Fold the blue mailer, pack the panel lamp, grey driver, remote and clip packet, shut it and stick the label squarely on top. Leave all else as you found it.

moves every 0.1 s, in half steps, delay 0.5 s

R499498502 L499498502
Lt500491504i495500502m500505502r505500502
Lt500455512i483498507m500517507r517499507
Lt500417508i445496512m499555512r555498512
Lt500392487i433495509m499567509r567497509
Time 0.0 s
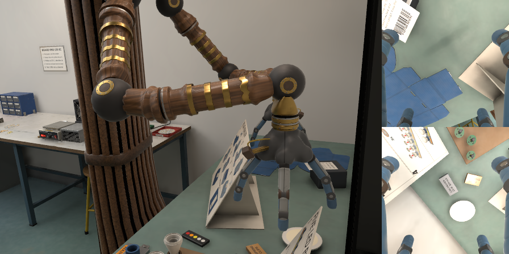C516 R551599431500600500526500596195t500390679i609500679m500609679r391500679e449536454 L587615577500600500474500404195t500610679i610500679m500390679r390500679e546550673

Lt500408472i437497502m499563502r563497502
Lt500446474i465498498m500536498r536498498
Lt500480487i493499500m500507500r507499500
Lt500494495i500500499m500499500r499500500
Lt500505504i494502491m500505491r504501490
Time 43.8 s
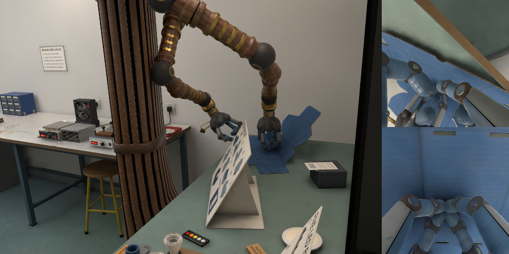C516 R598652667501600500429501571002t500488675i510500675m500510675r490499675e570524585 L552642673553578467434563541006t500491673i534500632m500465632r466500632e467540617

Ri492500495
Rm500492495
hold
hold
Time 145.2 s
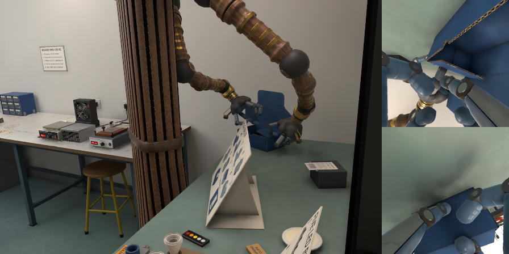C516 R611648668465583544429446545018t500500679i534500632m498538631r403502680e595531561 L585621687558567453483566573015t500500678i534500632m500466632r466500632e490541638

L497542503e501512513
L494540504500498500500t500499500e503512514
L495542502e503512514
L498542499t500501501e505512515
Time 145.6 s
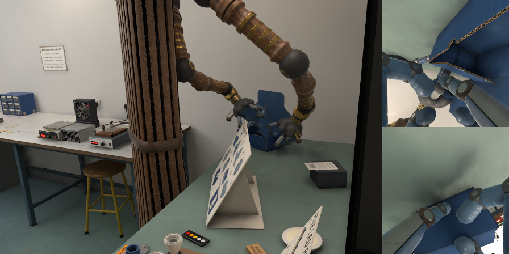C516 R611648668465583544429446545018t500500679i534500632m498538631r403502680e595531561 L589625681558567453482567573015t500500678i534500632m500466632r466500632e490540636

L502540494499500502500t500503502e507510515
L509534486499502504500t500504503e512508513
L516528480498504506500t500505503
R491506501496498499500 L520522482499506508500
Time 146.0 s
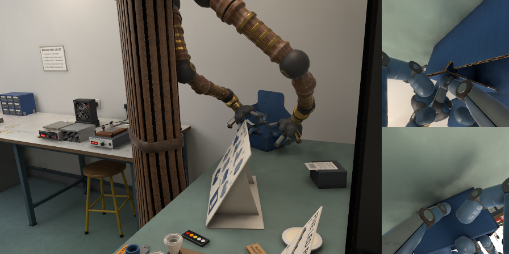C516 R611648668465583544429446545018t500500679i534500632m498538631r403502680e595531561 L589634680559566454482567572013t500499677i534500632m500466632r466500632e491542639

R489502500496496500500 L518514485499508508500t500501500
R489500502496494500500r497497499 L512508492497506507500t500504502
R488500504496494500500r496494499 L507502498495502507500
R486498503496494500500r497493499 L506500500496500505500
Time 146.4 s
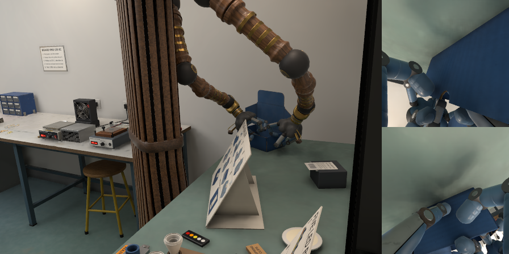C516 R611648668465583544429446545018t500500679i534500632m498537631r403502680e595531561 L590643678558567453481567572012t500497678i534500632m500466632r466500632e492544642

R486496503496494500500r500495500 L506500500496500505500t500503501
Rr505499502 Lt500503501
Rr512505504 Lt500502500
Rr517511504 Lt500501500i498500500
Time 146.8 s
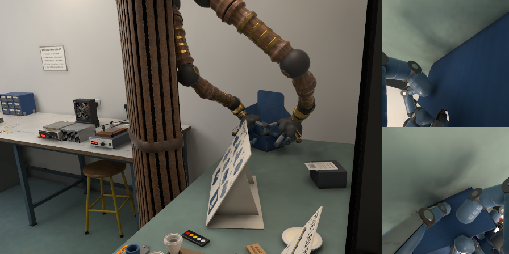C516 R610648668463583542429446545016t500500679i534500632m499535631r400502679e596531562 L594647675551569449481567572014t500499679i535500632m500466632r466500632e495546645

Rr517512504
Rr517512504
Rr517512503 Li497500500
Rr517510503 L502500501
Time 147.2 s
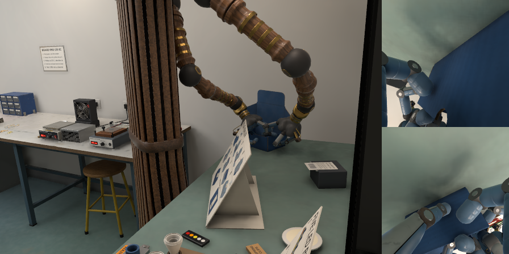C516 R609647668462583540429445545015t500500679i534500632m500535632r394494677e596530563 L595647675549570448478568570017t500502680i536500632m500466632r466500632e497547647

Rr517508503
R487500501500498500500r517505503 L507498494t500500501
R484498503500502500500r517503503 L514498486e511496498
R483498504500506500500r517501503 L516498480t500499500i496501500e514494497
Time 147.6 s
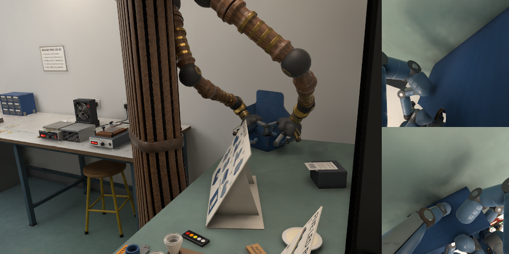C516 R609647668462583540429446545015t500500679i534500632m500535632r397500678e597530563 L595647675549570448478568570017t500502679i536500632m500466632r466500632e497547647

R481500506500506500500r517500503 L516498480
R478500507500506500500t500502499r517498503 L517498478
R477500511502506501500r517497503 L517498477t500499499i496500499
R476508512r517496503 Lt500498499i496500499
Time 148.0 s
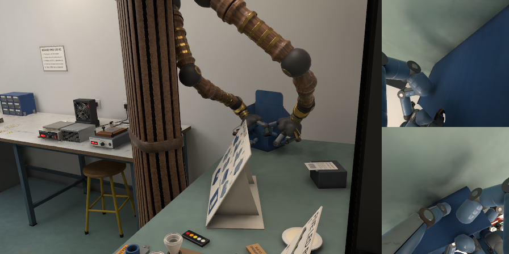C516 R609647669462583540430446546015t500500679i534500632m500535632r398503679e596530563 L595647675549570448478568570017t500502679i536499632m500466632r466500632e497547646

R478518513r516495503 L513500483t500497498
R479524511 Li497499499
R479528511501500498500r502501500e494514515 Lt500496498
Rr503501500
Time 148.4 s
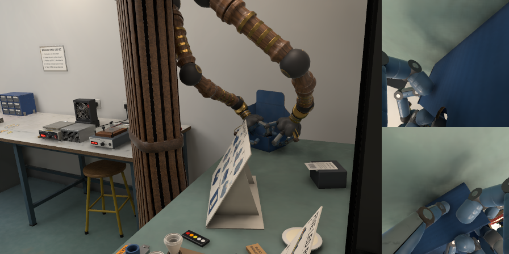C516 R609646668465583543434445552018t500497680i534500632m500535632r399501679e595530560 L596646673549571449477567571017t500502680i535501633m500466632r466500632e498545645

Rr504501500 Lt500495497
R478524513r506500501 Li498500499
Rr508499502 Lt500495497
Rr510498503
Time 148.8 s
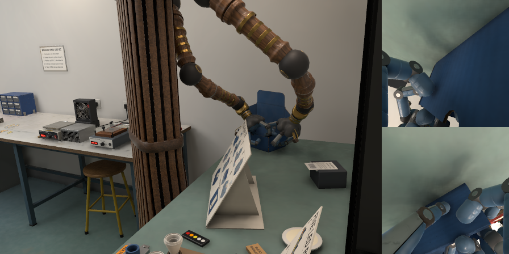C516 R609647668465583544435445552019t500498679i534500632m499537630r399499679e594531560 L597647671549571448477567571017t500502680i534501632m500466632r466500632e498545645

Rr495500500 Lt500494497
Li499500499
Rr494500499
Rr493501499 Lt500494496
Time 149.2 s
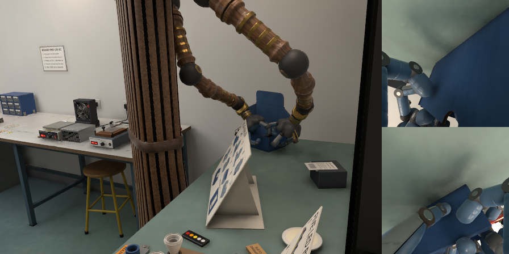C516 R609648668466583545435445552019t500500678i534500632m499539629r398501678e594531560 L597647671549571448477567571017t500502680i534500632m500466632r466500632e498545645

Rr493501498 Lt500493496
Rr493501498 Li499501499
Rr493501498
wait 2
Lt500492496
